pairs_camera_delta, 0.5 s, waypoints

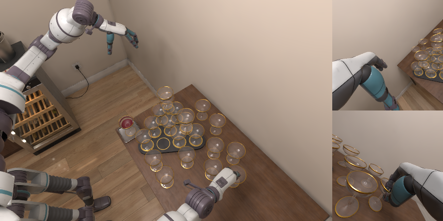R 291 313 1005, 46 28 84, 67 -73 -12, 1, tips 22 43 152, 29 65 153, 6 64 154. L -227 -327 1143, 11 57 81, -95 30 -8, 119, tips 21 13 152, 30 -130 154, 6 -130 154. Camera 1123, -11 -57 -81

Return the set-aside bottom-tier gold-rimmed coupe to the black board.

R: position x=-7 y=-34 z=-48 rotation rx=+0.1 ry=+0.0 rz=+0.0 grip=-1 thumb thumb_x=+1 thumb_y=+18 thumb_z=-6 index index_x=+0 index_y=-10 index_z=-4 middle middle_x=+1 middle_y=-7 middle_z=-3 | L: position x=+0 y=+0 z=+0
